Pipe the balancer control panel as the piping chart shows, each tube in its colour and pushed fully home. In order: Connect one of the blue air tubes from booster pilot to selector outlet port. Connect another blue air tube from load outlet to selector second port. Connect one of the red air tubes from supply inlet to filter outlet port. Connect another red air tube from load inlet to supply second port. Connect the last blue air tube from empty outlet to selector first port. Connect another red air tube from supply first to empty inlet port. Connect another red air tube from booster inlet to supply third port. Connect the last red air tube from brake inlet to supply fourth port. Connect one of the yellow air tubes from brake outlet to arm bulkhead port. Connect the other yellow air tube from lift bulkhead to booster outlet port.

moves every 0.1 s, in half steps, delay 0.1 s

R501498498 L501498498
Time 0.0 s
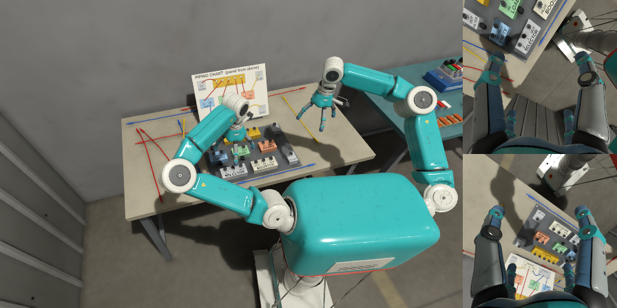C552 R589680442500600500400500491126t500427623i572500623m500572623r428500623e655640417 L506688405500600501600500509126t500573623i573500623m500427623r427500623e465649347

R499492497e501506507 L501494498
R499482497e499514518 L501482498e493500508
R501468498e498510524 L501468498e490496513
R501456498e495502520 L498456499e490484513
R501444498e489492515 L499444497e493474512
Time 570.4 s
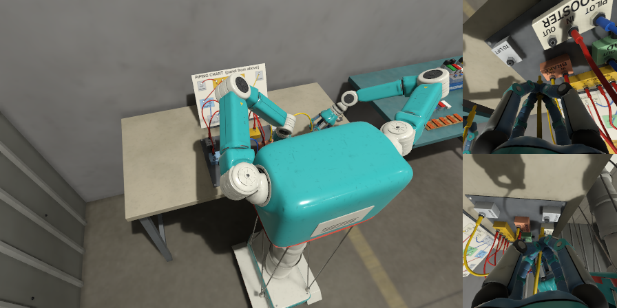C552 R600731465440577480477459412000t500500619i507500623m500513621r489500621e689651453 L561733450506594535423526442004t500507621i508500622m500490622r490500623e502636424

R408552454494474519500t500514489i471500476m500475482r523500483e435574548 L467534474491468497500t498481487i471497477m496538461r538497464e489510503
R412544456494478517500t500513490i472500477m500476483r522500484e436570540 L468548481492476497500t498481487i471497477m496538461r538497464e485536506
R443538468496488511500 L482542490496488499500t498481486i471497476m496538460r538497463e487542506
R477528486 L492524497t498481486i471497476m496538460r538497463e494526504
R495514496 L500510500t498481487i471496477m496538461r538497464e501510503
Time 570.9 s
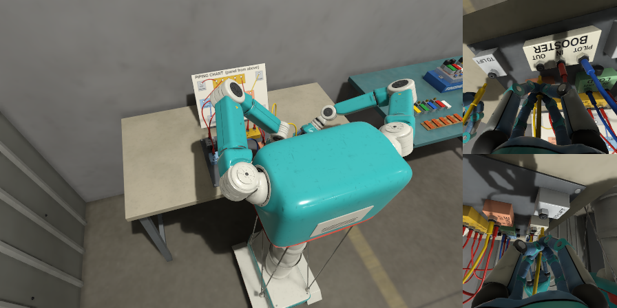C552 R582743456435568467496453412000t500500619i507500623m500513621r489500621e676667461 L554742446502595530435524428004t500508621i508500622m500490622r490500623e499643425

Lt498481487i471496477m496538461r538497464
L501498498t498481487i471496477m496538461r538497464
Lt498481486i472496477m496538461r538497464
Lt498481486i472496477m496538460r538497463
R501500496504500499500 L502500494497500503500t498481486i472496477m496538460r538497463
R502504494510500501500 L501502492494500504500t498481486i472496477m496538460r538497463
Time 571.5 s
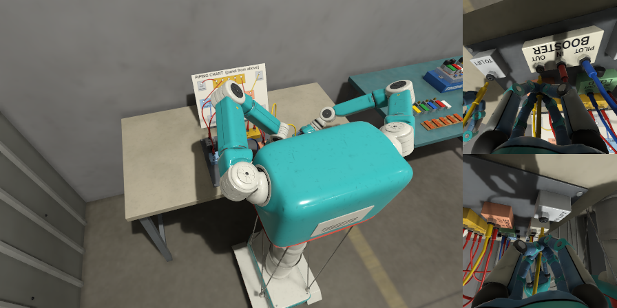C552 R582744456435569468496455411000t500500619i507500623m500513621r489500621e676667462 L554743446501596529435523428004t500508622i508500622m500490622r490500623e500644425

R502504494510500501500 L503504491494500504500t498481487i472496478m496538461r538497464
R501504496506500500500 L502504494t498481487i472496478m496538461r538497464
R501506498 L501504496497500501500t498481487i472496478m496538461r538497464
R501510498 L501506498t498481486i472496477m496538460r538497463
R501510498 L501508498t498481486i472496478m496538460r538497463
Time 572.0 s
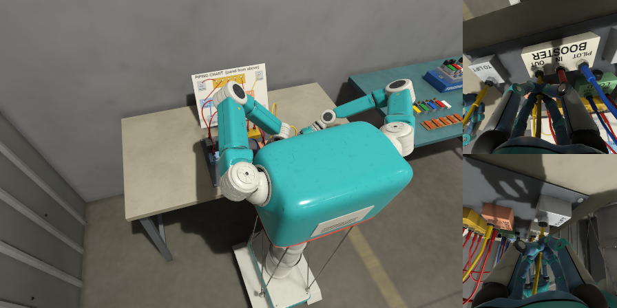C552 R582747455435570472496459409000t500500619i507500623m500513621r489500621e676667462 L555745445499597526434519427004t500508622i508500622m500490622r490500623e501645426

R501508498 L501508498t498481486i472496478m496538460r538497463
R501508498 L501508498t498481486i472496478m496538460r538497463
R501510498t500514489i470500476m500475482r523500483 L500510500t498482487i472496478m496538460r538497463
R503514499t500517486i468500471m500472478r526500479 L498514499t498482487i473496478m496538460r538497463
R503514499t500519484i465500467m500469475r529500475 L500514500t498482487i473496478m496538460r538497463
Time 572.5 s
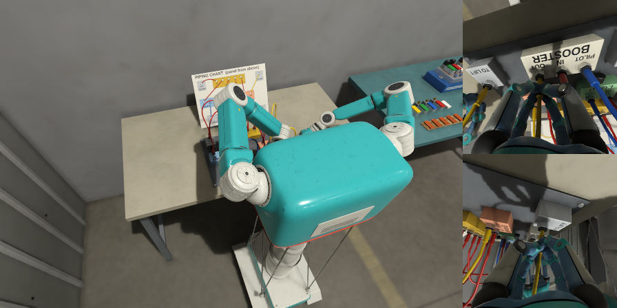C552 R582749455434570472496459409000t500500619i507500623m500513621r489500621e675669462 L555747445499596526434519427004t500508621i508500622m500490622r490500622e502647426

R501514498t500520483i464500465m500468473r530500474 L499516497t498482487i473496478m495538460r538497463
R501518498 L498518499t498482487i473496479m495538460r538497463
R503522499 L498522499t498482487i473496479m495538460r538497463
R501522498 L500522500t498482487i473496479m495538460r538497463
R500498500500500500500t500519483 L500498500t500477481i467500468m500536468r537500466
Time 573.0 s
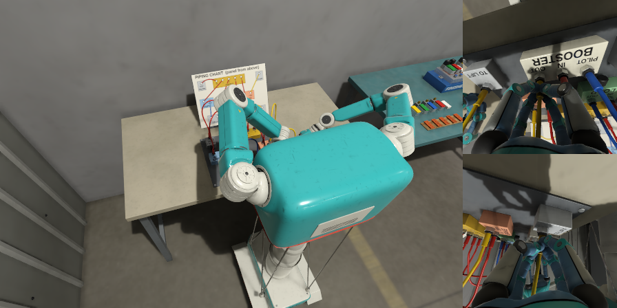C552 R582751455434570472496460409000t500501619i507500623m500514621r489500621e675671461 L555749444499596527434520427004t500508621i507500621m500490621r490500622e502649426

R501498498
hold
R501498498501500498500
hold
hold
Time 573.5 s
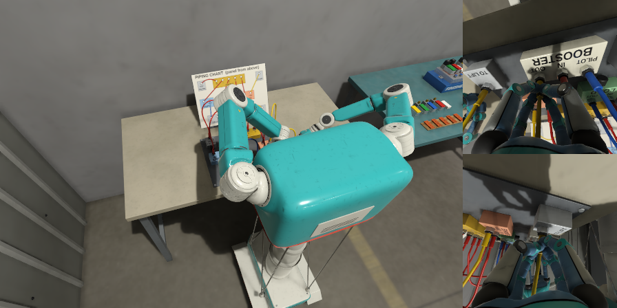C552 R582751455434570472496460409000t500501619i507500623m500513621r489500621e675671461 L555749444499597526434519427004t500507621i507500621m500490622r490500622e502648426

L500498500
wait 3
L501498498
hold
Ri465500465
Rr530500473
Rt500519482i466500465
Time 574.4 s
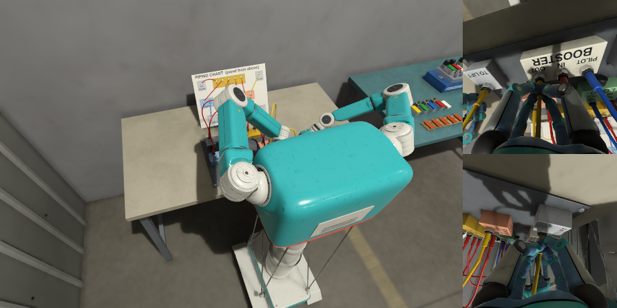C552 R582751455434570472496459409000t500501619i507500622m500513621r489500621e675671461 L555749444499597526434519427004t500507621i507500621m500490622r490500623e502648426

Rt500515485i470500470m500470476r527500477 Lt500488492i481500487m500522486r522500486
Rt500499496i488500488m500485490r513500491 Lt500501500i499500500m500501500r501500500
Rt500479502i513500500m500505500r492500500 Lt500501500i501500500m500499500r499500500
Rt500475504i523500503m500513502r485500502 Lt500502500i502500500m500498500r498500500
Rt500476505m500515503r483500503 Lt500503499i503500499m500497499r498500499
Rt500487502m500513502r486500503 L500498500t500509500i510500500m500493499r492500499
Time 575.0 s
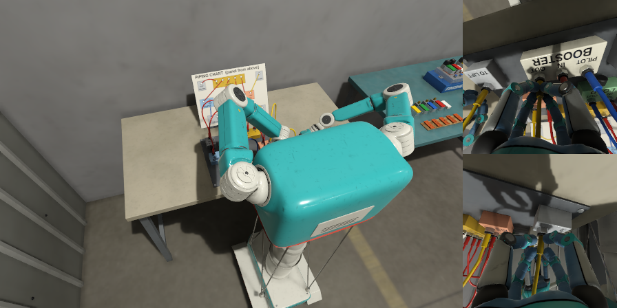C552 R582751455434570472496459409031t500478621i524500623m500523623r478500622e675671461 L555749444499597526434519427010t500510621i510500622m500487623r487500623e502648426

Ri505500501m500505501r495500501 Lt500516501i518500500m500486500r485500499
Rt500498501i501500500m500501500 Lt500513502i515500501m500488501r488500500
Rt500500501m500498500r501500500 Li509500501
Ri499500499 Lt500503501r497500501
Rm500499500r501500500
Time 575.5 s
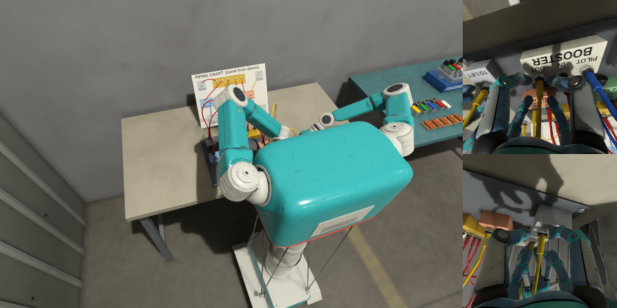C552 R582751455434570472496459409040t500473623i528500623m500527623r473500623e675671461 L555749444499597526434519427039t500526623i526500623m500474623r473500623e502648426

hold
Ri499500500
Rt500501500
Ri499500500
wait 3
R508494503 L503492486497500501500
R520486511 L508480465491500501500
R531476521 L512462445480502502500
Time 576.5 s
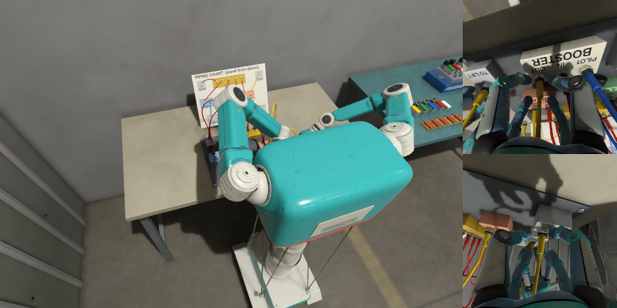C552 R583750456434570472496459409039t500474623i527500623m500527623r473500623e677670460 L555748442499597524434517427039t500526623i526500623m500474623r473500623e502647426

R539466528 L513440435468508502500
R544460532 L510420444470516502500
R544456532 L505402466480524502500
R541452529499502497500e529468482 L501392484491528501500
R539448522499506496500e529454482 L498388493498528499500
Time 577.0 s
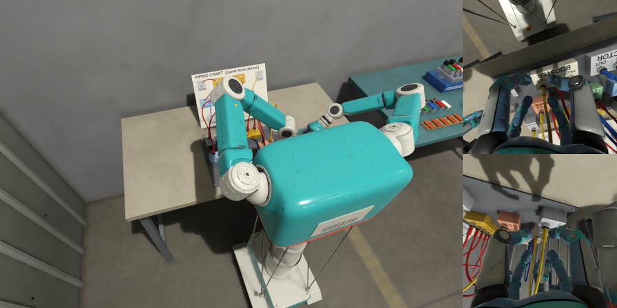C552 R594741464435570472495459409039t500474623i527500623m500527623r473500623e687664455 L557729430498600505424502435039t500526623i526500623m500474623r473500623e497633422

R537444515501510496500 L494390498503528499500
R538444506500514494500 L489390501503530497500e463440465
R535438501499518491500 L476394502505530497500e448444459
R534438499499520491500 L455404502508530496500e427458452
R530438498499520491500 L430422502508530494500e406476445
